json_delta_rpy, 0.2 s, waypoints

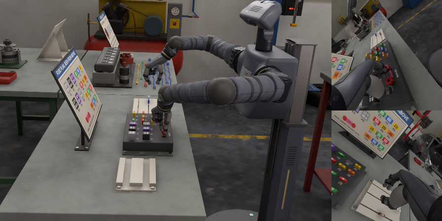R 480 -319 984, 0 0 -100, 100 -7 0, 23, tips 14 28 124, 24 66 125, 6 65 125, -10 40 66, -22 39 60. L 461 58 884, 0 0 -100, -7 100 0, 27, tips 14 -25 124, 24 -67 126, 7 -66 125, -10 -43 56, -22 -41 51. Base. Camera 657 1615 1554, -12 -93 -35, -99 11 5

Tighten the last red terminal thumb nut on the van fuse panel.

{"right": {"position": {"x": 1.0, "y": -0.3, "z": -1.9}, "rotation": {"roll": 0.1, "pitch": 0.1, "yaw": 0.0}, "grip": 0.23, "thumb": {"thumb_x": 0.1, "thumb_y": 0.0, "thumb_z": 0.0}, "index": {"index_x": 0.0, "index_y": -0.9, "index_z": 0.0}, "middle": {"middle_x": 0.0, "middle_y": 0.1, "middle_z": 0.0}, "ring": {"ring_x": 0.0, "ring_y": 0.9, "ring_z": -0.6}, "little": {"little_x": 0.0, "little_y": -0.2, "little_z": -0.8}}, "left": {"position": {"x": -1.4, "y": -0.2, "z": -0.9}, "rotation": {"roll": 0.3, "pitch": 0.3, "yaw": 25.9}, "grip": 0.32, "thumb": {"thumb_x": 1.1, "thumb_y": 0.5, "thumb_z": 0.0}, "index": {"index_x": -0.2, "index_y": -3.8, "index_z": -0.1}, "middle": {"middle_x": 0.0, "middle_y": -2.1, "middle_z": 0.0}, "ring": {"ring_x": 0.0, "ring_y": 1.7, "ring_z": 5.6}, "little": {"little_x": 0.4, "little_y": 1.5, "little_z": 5.6}}, "base": {"forward": -0.1, "left": -0.1, "turn_left": 0.0}}
